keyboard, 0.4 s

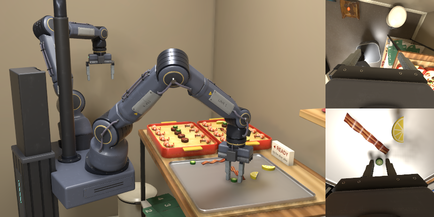R 253 570 1221, 0 100 0, 86 0 -51, 33. L -318 336 1908, 0 100 0, 95 0 31, 110. Base. Camera 601, 0 25 97, 100 0 0

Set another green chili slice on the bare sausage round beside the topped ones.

R> x15
